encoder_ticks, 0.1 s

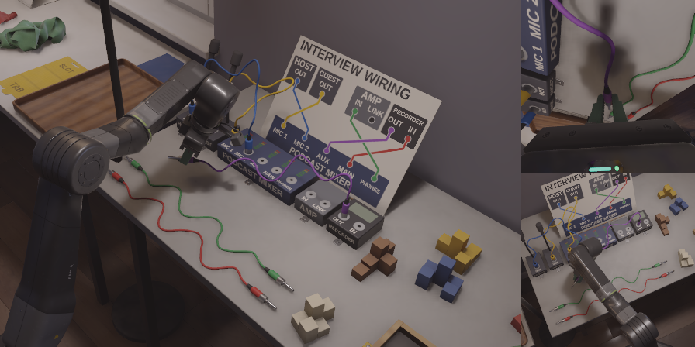R joints -13 36 48 24 98 76, 608 156 66, -13 39 -91, -87 -48 -8, 13. Torso joints 129. Base. Camera -89 -744 974, 56 52 -65, 70 -71 4
1904,2456,2591,2326,3167,2913,13,129,0,0,2048

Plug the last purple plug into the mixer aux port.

1891,2444,2571,2255,3150,2856,0,129,0,0,2048
